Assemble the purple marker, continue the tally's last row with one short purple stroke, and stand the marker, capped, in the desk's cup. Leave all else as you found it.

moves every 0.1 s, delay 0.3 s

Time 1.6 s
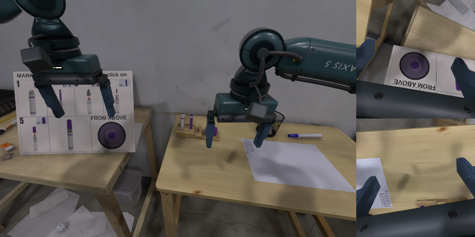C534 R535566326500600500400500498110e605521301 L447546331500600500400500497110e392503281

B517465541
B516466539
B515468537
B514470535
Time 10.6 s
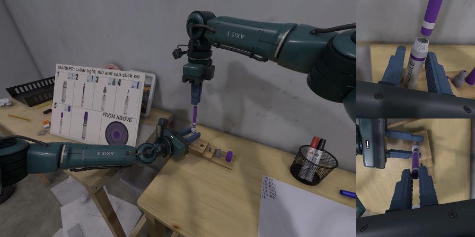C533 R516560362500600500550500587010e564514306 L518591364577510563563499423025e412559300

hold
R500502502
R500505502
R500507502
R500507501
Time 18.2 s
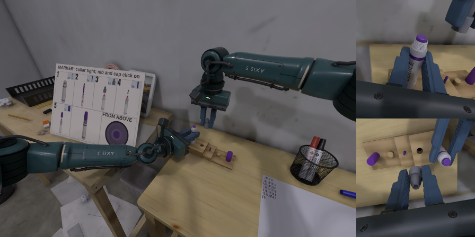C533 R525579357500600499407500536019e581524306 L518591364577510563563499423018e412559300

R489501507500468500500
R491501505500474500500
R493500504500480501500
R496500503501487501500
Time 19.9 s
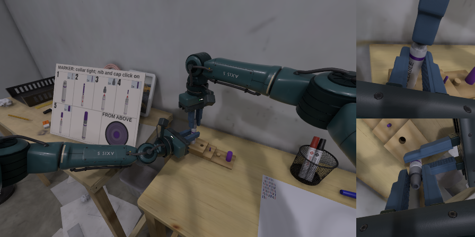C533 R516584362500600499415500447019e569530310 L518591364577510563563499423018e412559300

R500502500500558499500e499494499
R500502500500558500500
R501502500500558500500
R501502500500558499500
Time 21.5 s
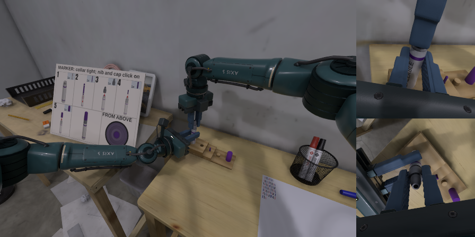C533 R516585362500600500591500542019e568523308 L518591364577510563563499423018e412560300

R500501500499559500500e495492498
R500501500500558500500
R500501500500558499500
R500501500500558500500
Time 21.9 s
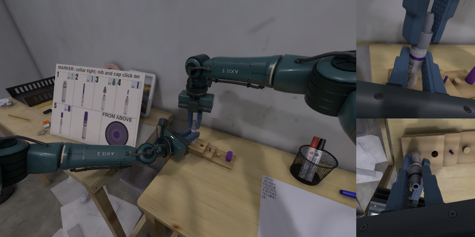C533 R516585362501600500590499456019e567521308 L518591364577510563563499423018e412560300

R500501500500554500500
R500501500500533500500
R499501500500511500500
R500501500500502500500
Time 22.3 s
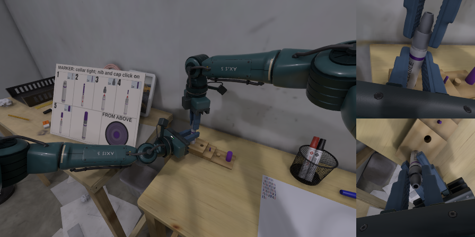C533 R516585362501600500521499402019e565518307 L518591364577510563563499423018e412559300

hold
R500501500500499500516
hold
hold
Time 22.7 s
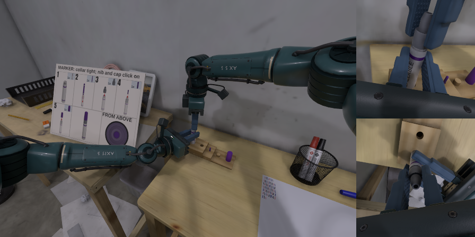C533 R516585362501600499491499400019e565517307 L518591364577510563563499423018e412559300

R500499501500500500500
R500499501500496500500
R499500500500475500500
R500500500500453500500
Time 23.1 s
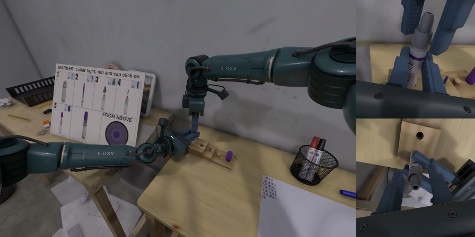C533 R516586362501600499492499400035e565517307 L518591364577510563563499423018e412559300

R500500500500444500500
R500501500500443500500
R500500500500442500500
R500500500500441500500
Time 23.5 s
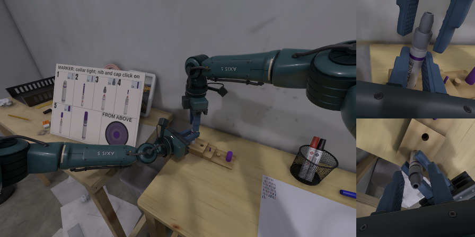C533 R516585362501600499529499404035e565518307 L518591364577510563563499423018e412559300

R500500500500442500500
R500500500500442501500e502503501
R500501499499442500500
R500500499500442500500
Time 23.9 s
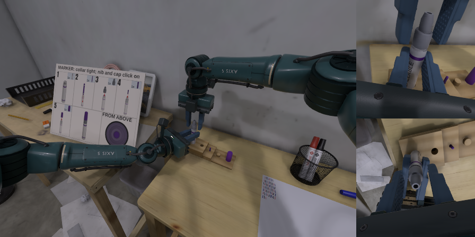C533 R516585362501600500592499462035e567522308 L518591364577510563563499423018e412559300

R500500500500441501500
R501500501500441501500
R500500500500442500500
R500500499500442500500
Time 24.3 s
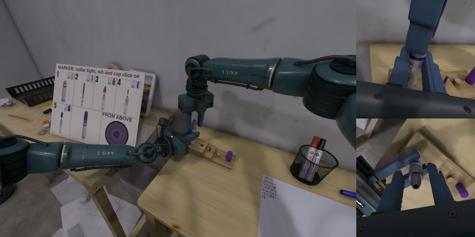C533 R516585362501600500588499548035e568523308 L518591364577510563563499423018e412559300

R500500500500442500500
R500501500500442500500e499501501
R500501500500442500500
R499499500500441501500
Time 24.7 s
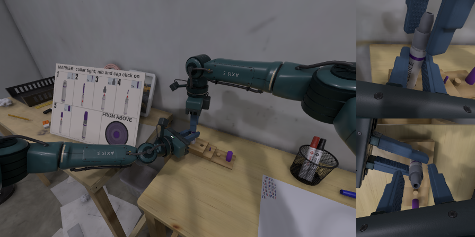C533 R516585362500600500517500599035e569526309 L518591364577510563563499423018e412559300

R500500500499442500500
R501500500500442500500
R500500500500442501500
R500500500500446500465
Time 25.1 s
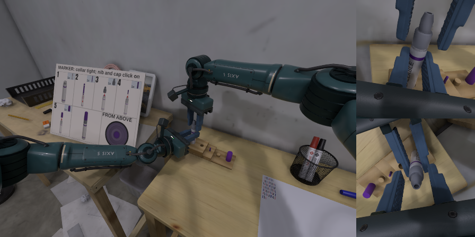C533 R516585362500600500434500575035e569528309 L518591364577510563563499423018e412559300

R500500500500466500500
hold
hold
hold
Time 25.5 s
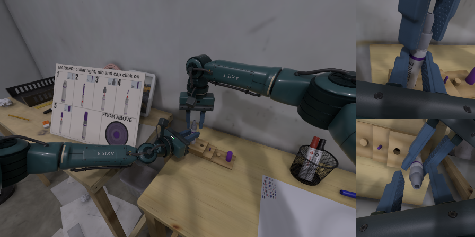C533 R516585362500600499400500498034e569530310 L518591364577510563563499423018e412559300

hold
R500500500500504500500
R500500500500525499500
R500500500500547499500e499494499
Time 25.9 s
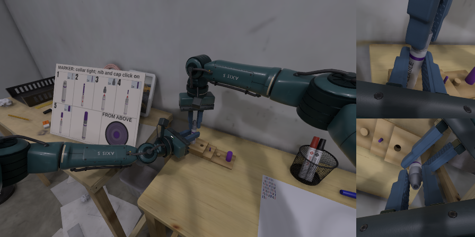C533 R516585362500600499401500488018e569530310 L518591364577510563563499423018e412559300

R500500500500556500500
R500500500500558500500
R500501500500558499500
R500500500500558499500
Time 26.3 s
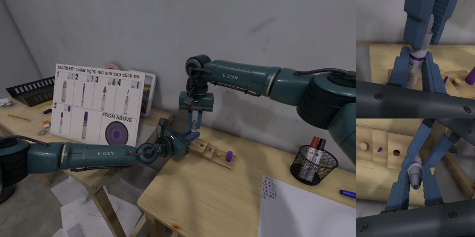C533 R516585362500600499403500525018e569529309 L518591364577510563563499423018e412559300

R500500500500559500500
R500500500500558500500
R500500500500558499500e498493498
R500500500500558499500
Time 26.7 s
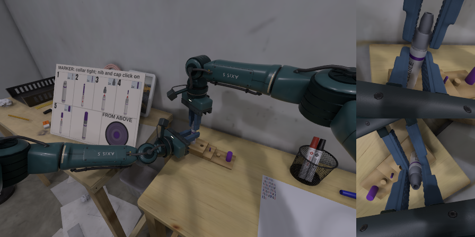C533 R516586362500600500458500591018e569528309 L518591364577510563563499423018e412560300

R500500500500558500500
R501500500500558500500
R501500500500559500500
R500500500499558499500
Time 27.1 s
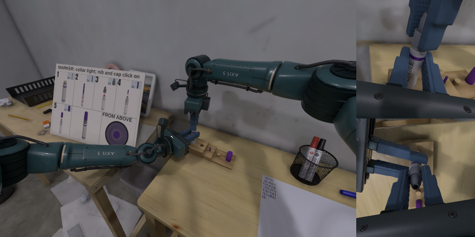C533 R516585362500600500545500589018e568525309 L518591364577510563563499423018e412559300

R500500500499558500500
R500500500500558500500e497491498
R500500499500558499500
R500500500500558499500
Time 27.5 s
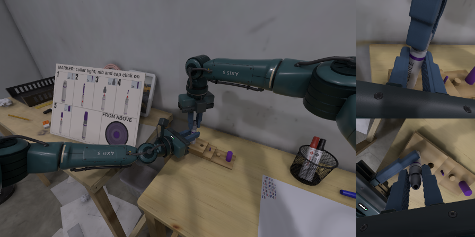C533 R516586362501600500598499521018e567524308 L518591364577510563563499423018e412559300

R500500500500558500500
R500500500500559500500
R500500500500558500500
R500500500500554500500
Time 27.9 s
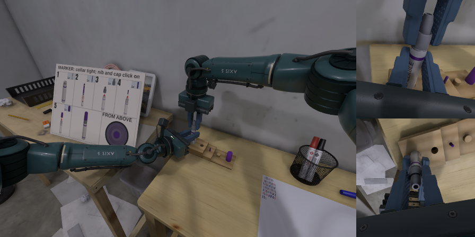C533 R516586362501600500578499437018e566520308 L518591364577510563563499423018e412560300

R500500500500533500500
R500500500500511500500
R500500500500502500500
hold
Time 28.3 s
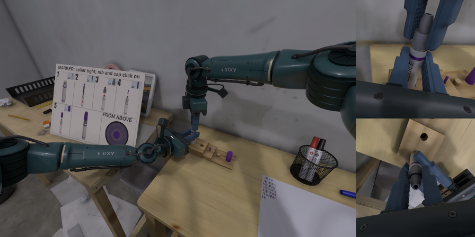C533 R516586362501600499502499400018e565518307 L518591364577510563563499423018e412559300

R500500500500500500516
hold
hold
hold
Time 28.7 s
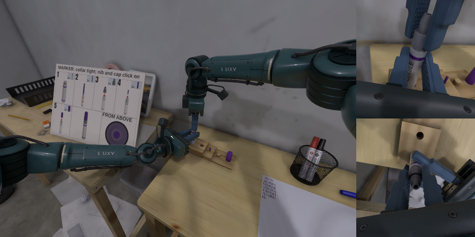C533 R516586362501600499492499400018e565518307 L518591364577510563563499423018e412559300

R500500500500496500500
R500500500500475500500
R500500500500453500500
R500500500500444500500
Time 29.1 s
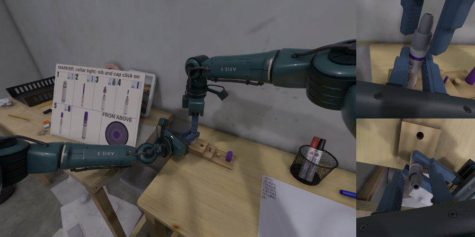C533 R516586362501600499492499400034e565518307 L518591364577510563563499423018e412559300

R500500500500442500500
R500500500500442500500e502504501
R500501500500442500500
R500500500500441501500
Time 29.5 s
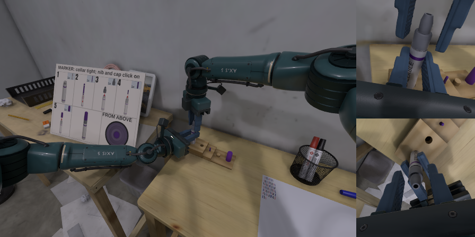C533 R516586362501600500549499413034e566520308 L518591364577510563563499423018e412559300

R500500500499442500500
R500500500500442500500
R500500500500441501500
R501500500500442501500e503502500
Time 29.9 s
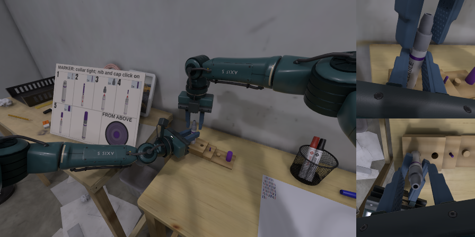C533 R516586362501600500599499484034e567522308 L518591364577510563563499423018e412559300

R500501500500442500500
R499500500500442500500
R500500500500442500500
R501500500500442500500
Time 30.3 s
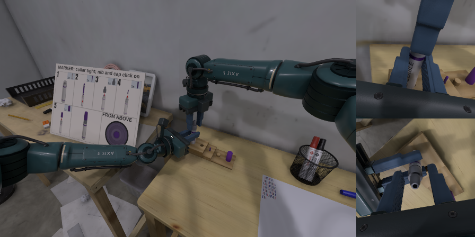C533 R516586362500600500575500567034e568524309 L518591364577510563563499423018e412559300

R500500500500442500500
R500500500500442501500
R500500500499442501500
R500500499500442500500
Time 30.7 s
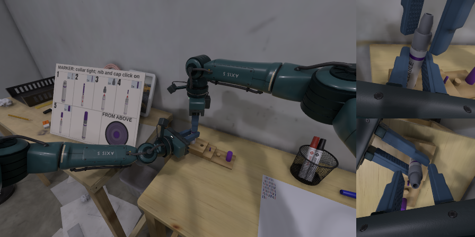C533 R516585362500600500495500600034e569527309 L518591364577510563563499423018e412559300

R499500500500442500500e498499500
R500501500500441500500
R500500500500445500465
R501500500500467500500
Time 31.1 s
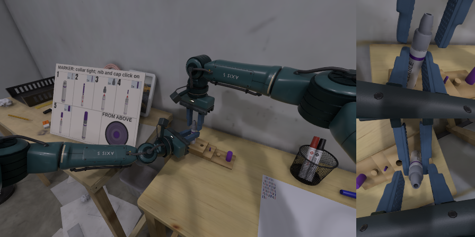C533 R516585362500600499419500559034e569529309 L518591364577510563563499423018e412559300

R500500500500489500500
hold
hold
hold
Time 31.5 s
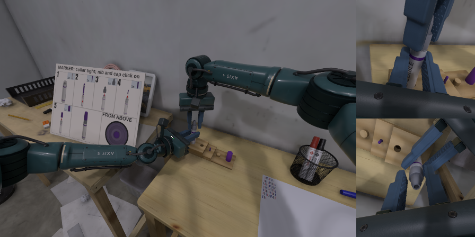C533 R516586362500600499401500489021e569530310 L518591364577510563563499423018e412559300

R500500500500504500500
R500500500500525500500
R500500500500547500500
R500500500500556500500
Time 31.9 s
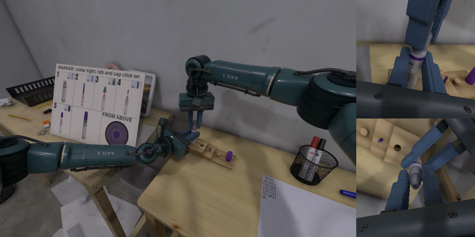C533 R516586362500600499401500489018e569530310 L518591364577510563563499423018e412559300

R500500500500558500500
R500500500500558499500
R500500500500558499500
R500500500500559500500
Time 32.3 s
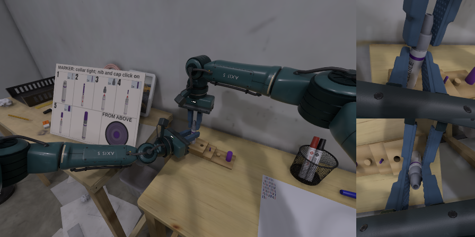C533 R516586362500600499417500555018e569529309 L518591364577510563563499423018e412559300

R500500500500558500500e499493499
R500500500500558499500
R500500500500558499500
R500500500500558500500
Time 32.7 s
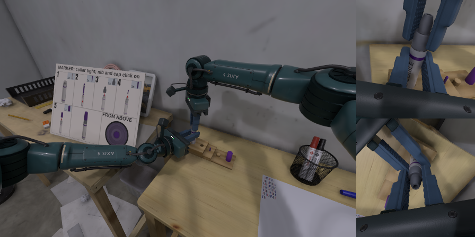C533 R516586362500600500491500600018e569528309 L518591364577510563563499423018e412559300

R500500500500558500500
R500500500500558500500
R500500500500558499500
R500500500500558499500e496492498
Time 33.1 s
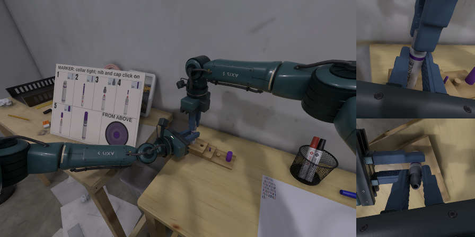C533 R516586362500600500572500570018e568525309 L518591364577510563563499423018e412560300

R500500500500559500500
R501500500500558500500
R500500500500558500500
R500500500500558500500
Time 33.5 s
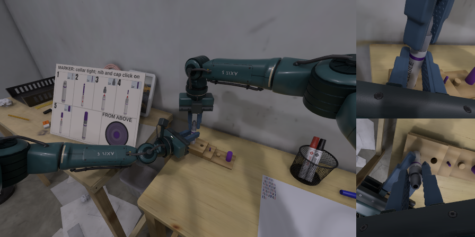C533 R516586362501600500599499488018e567523308 L518591364577510563563499423018e412560300

R500500500500558500500
R500500500500558500500
R500500500500554500500
R500500500500534500500e496493498
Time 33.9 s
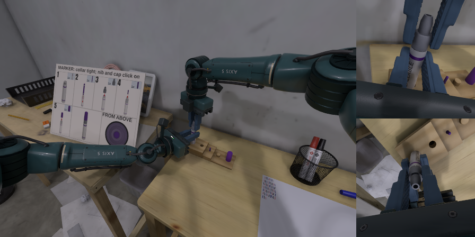C533 R516586362501600500553500415018e566520308 L518591364577510563563499423018e412559300

R500499500500512500500
hold
hold
R500500500500500500516
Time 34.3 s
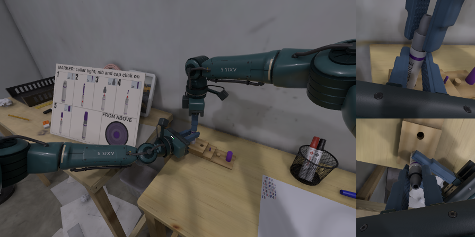C533 R516586362501600500492500400018e565518307 L518591364577510563563499423018e412559300

hold
hold
R500500500
R500500500500496500500
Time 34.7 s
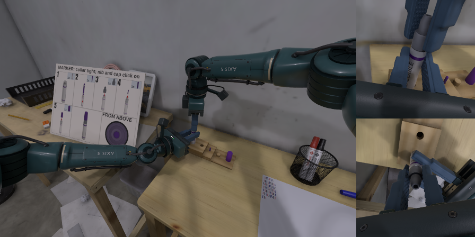C533 R516586362501600500492500400024e565517307 L518591364577510563563499423018e412559300

R500500500500475500500
R500500500499453500500
R500500500500444500500
R500501500500442500500
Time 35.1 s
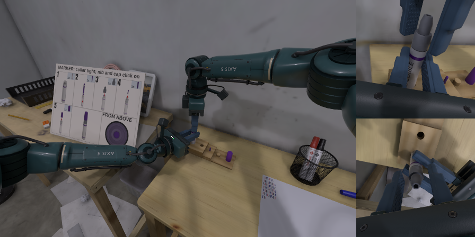C533 R516586362501600500499500400034e565517307 L518591364577510563563499423018e412559300

R500500500500442500500
R500500500500442500500
R500500500500441500500
R500501500500441501500
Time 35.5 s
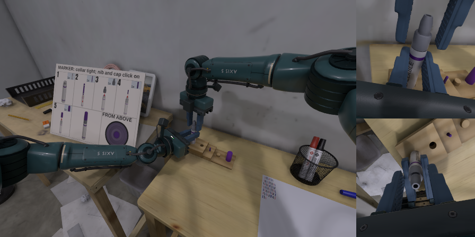C533 R516586362501600500575499434034e566520308 L518591364577510563563499423018e412559300

R500501500499442501500
R501500500500442500500e502502500
R500500500500442500500
R500500500500442500500
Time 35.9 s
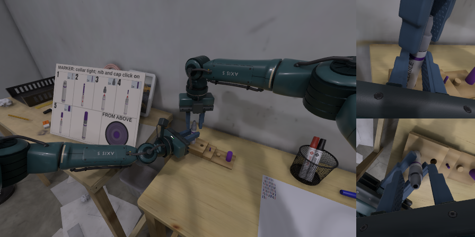C533 R516586362500600500599500517034e568524308 L518591364577510563563499423018e412559300

R500500500500442500500
R500500500500441501500
R500500500500442501500
R500500500500442500500
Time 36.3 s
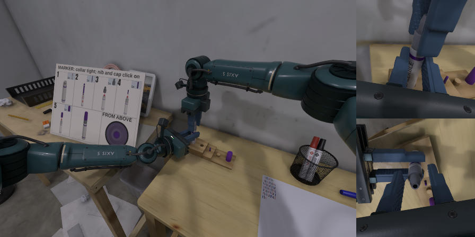C533 R516586362500600500549500587034e568525309 L518591364577510563563499423018e412559300

R500500500500442500500
R500500500500442500500e500501500
R500500500500442500500
R500500500500442500500
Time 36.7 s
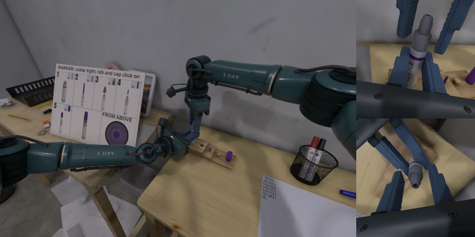C533 R516586362500600500462500593034e569528309 L518591364577510563563499423018e412559300

R500501500499442500500
R500500500499446500465
R500500500500466500500
R500500500
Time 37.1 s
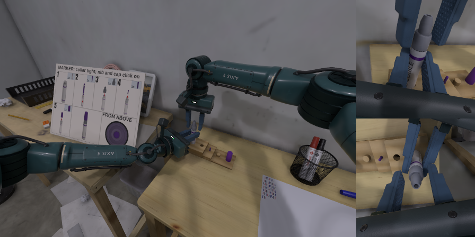C533 R516586362500600499404500529034e569529309 L518591364577510563563499423018e412559300

hold
R500500500500500500500
hold
R500500500500504500500
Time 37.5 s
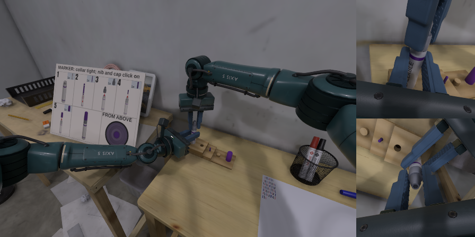C533 R516586362501600499401500488019e569530310 L518591364577510563563499423018e412559300

R500500500500523500500
R500500500500543500500
R500500500500552500500
R500500500500554500500e500494499
R500500500500553500500
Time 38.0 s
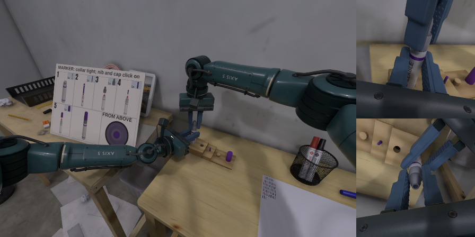C533 R516586362500600499400500503018e569530310 L518591364577510563563499423018e412559300

R500500500500553499500
R500500500500554499500
R500500500500554500500
R500500500500553500500
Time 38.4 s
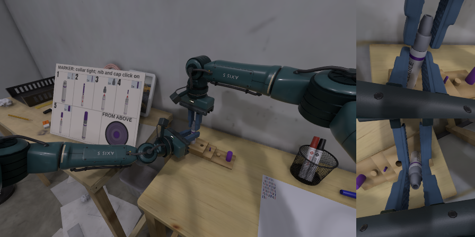C533 R516586362500600499433500574018e569528309 L518591364577510563563499423018e412559300

R500500500500553499500
R500500500500553499500
R500500500500554499500e497493499
R500500500500554499500
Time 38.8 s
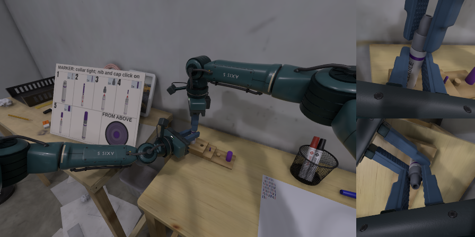C533 R516586362500600499509501600018e569527309 L518591364577510563563499423018e412559300

R500500500500554500500
R500500500500553500500
R501500500500554499500
R500500500500554499500
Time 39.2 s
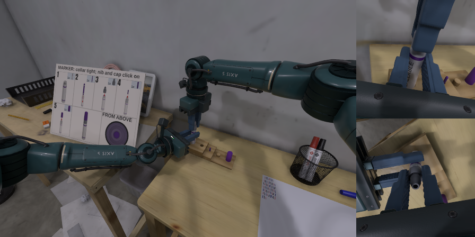C533 R516586362500600500579500561018e568525309 L518591364577510563563499423018e412560300

R500500500500554500500
R500500500500553500500e496492498
R500500500500552500500
R501500501500543500500
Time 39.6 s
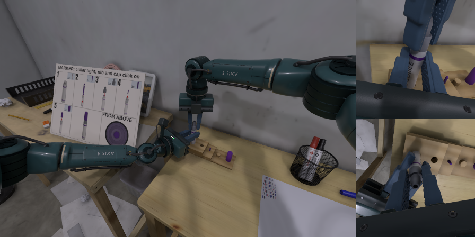C533 R516586362501600500599499483018e567523308 L518591364577510563563499423018e412559300

R500500501500530500500
R500500500500517499500
hold
hold
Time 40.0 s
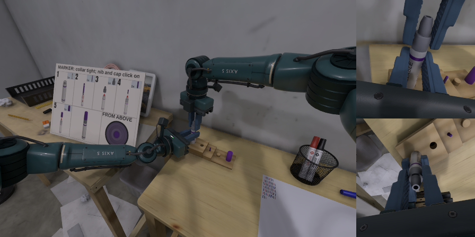C533 R516586362501600500561500421019e566520308 L518591364577510562563499422018e412560299

hold
R500500500500501501511
hold
hold
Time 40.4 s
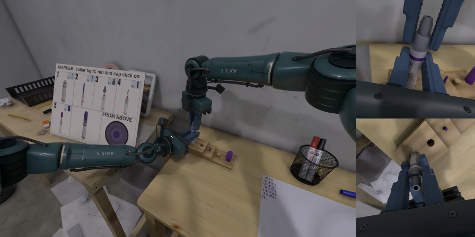C533 R516586362502600500550499413018e566520308 L518591364577510562563499422018e411560299

hold
R500498500500498500500
R500494500500496500500
R500487500500492500500
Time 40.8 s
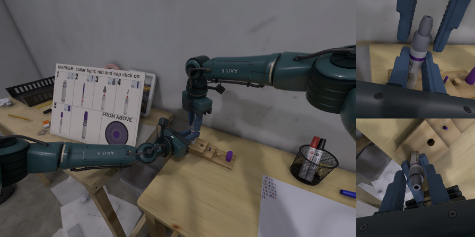C533 R516586362501600500549500413029e566520308 L518591364577510563563499423018e412559300

R500481500500487500500
R502481499499482500487
R505485497499476500500
R508490495500470500500
